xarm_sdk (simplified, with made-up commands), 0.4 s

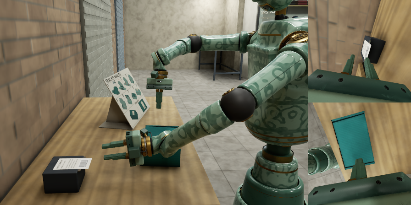R 530 -9 188, 3 24 -97, 100 -1 2, 0. L 692 301 116, 99 12 -11, -11 0 -99, 30. Base. Camera 480 1111 525, 6 -96 -27, -100 -6 0
right.set_servo_cartesian([530.0, -9.1, 188.4, 178.6, -13.7, 89.8])
right.set_gripper_position(0)
left.set_servo_cartesian([692.4, 301.0, 116.2, -96.4, 0.6, -83.0])
left.set_gripper_position(233)
base.move(0.0, 0.0, 0.0)

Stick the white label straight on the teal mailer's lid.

right.set_servo_cartesian([530.4, -8.8, 188.0, 178.6, -13.7, 89.8])
right.set_gripper_position(4)
left.set_servo_cartesian([732.0, 305.0, 81.6, -94.8, 0.6, -83.2])
base.move(0.0, -0.1, 0.0)
